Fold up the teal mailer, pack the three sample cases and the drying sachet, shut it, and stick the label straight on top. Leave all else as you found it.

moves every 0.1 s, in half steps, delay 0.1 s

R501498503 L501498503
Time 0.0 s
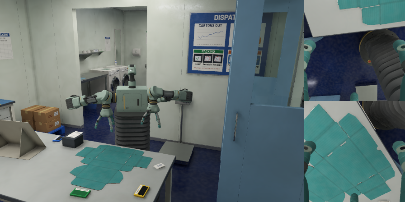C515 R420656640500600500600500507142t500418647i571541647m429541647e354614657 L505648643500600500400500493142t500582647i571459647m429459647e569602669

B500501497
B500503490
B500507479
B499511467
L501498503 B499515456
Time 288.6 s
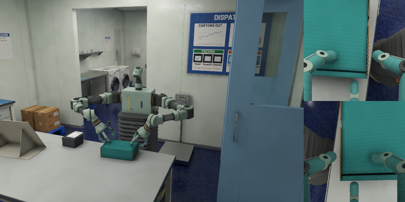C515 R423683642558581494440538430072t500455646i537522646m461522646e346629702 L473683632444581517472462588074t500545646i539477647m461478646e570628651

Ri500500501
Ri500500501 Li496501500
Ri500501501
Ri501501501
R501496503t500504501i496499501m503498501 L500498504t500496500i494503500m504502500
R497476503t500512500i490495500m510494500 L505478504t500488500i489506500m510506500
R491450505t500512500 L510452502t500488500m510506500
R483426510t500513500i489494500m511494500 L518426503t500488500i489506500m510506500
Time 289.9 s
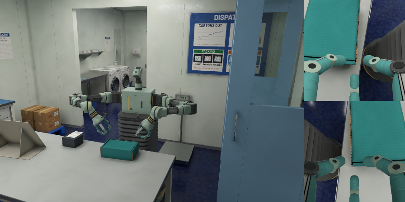C515 R415666649558581494439538430038t500474646i523513646m476514646e340621711 L483666635444581517471462588039t500527646i524486646m476486646e579620657

R465460548t500513495i483490493m517490493 L551460530t500484494i480511491m520512491
Rt500503499i498499499m502499499 L528478516t500498499i497501499m503502499
Rt500498501i504502502m497502502 Lt500505502i505497503m494497503
R497496503t500493503i509505504 L504496502
Lm493496503
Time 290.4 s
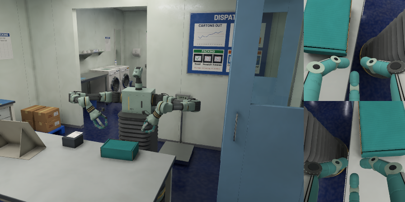C515 R411661655558581495440539430032t500476646i521512646m479512646e337619717 L489661639445581518472461588031t500525646i520488646m480489646e584618661

hold
Rt500499500
hold
hold
R499498502
hold
R500498504
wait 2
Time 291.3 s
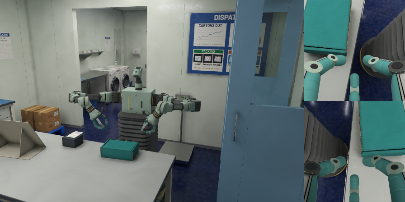C515 R410661655558581495440539430036t500474646i522513647m477513647e337619717 L490661639445581518471461588036t500526646i522487646m478487646e584618662

hold
hold
R498498510508528501500 L506496507509472495500
R495496517518556503500 L512496513515446489500
R491494527526582504500 L517494518521420485500
R492492531531592504500e486480540 L518492520524410484500
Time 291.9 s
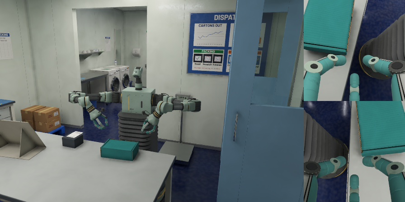C515 R410661656556582490430541442036t500474646i522513647m477513647e336619720 L490661639445582513458459581036t500526646i522487646m478487646e586618664

R492492531531596504500 L518492520525406482500
R492492529531598504500 L518492520527406483500
R493492527533598505500 L517494518527406483500e500470506
R491494527533598505500 L517494518527404483500e493466501
R492494529533598503500 L517492518525404482500e485466494
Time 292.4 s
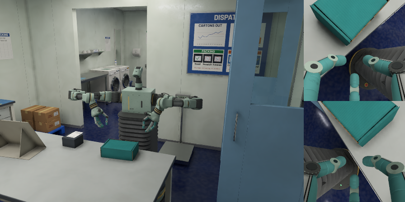C515 R408660662541588476411544509036t500474646i522513647m477513647e334614726 L494660642453588495415457529036t500526646i522487646m478487646e589613666

R492492529531598504500 L518492518525404480500
R492492529531598504500 L517492518525404480500
R493492527533598505500 L517492518525404482500
R492494525533598505500 L517492518525404482500
R492494525533600505500 L517492518525404482500
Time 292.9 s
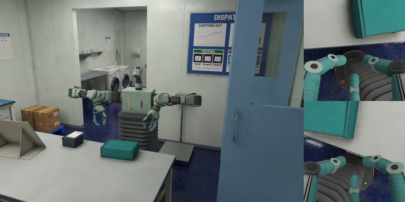C515 R406660666524594474431535563036t500474646i522513647m477513647e336609723 L497660645469594486410466473036t500526646i522487646m478487646e584608664

R491494527532598507500e524464462 L515492515525404482500
R491492527532598507500 L515494515527404483500
R491492527532598507500 L515494515527404481500
R492492525533598505500 L517494516527404481500e461476480
R492494525533598505500 L517494516525406480500
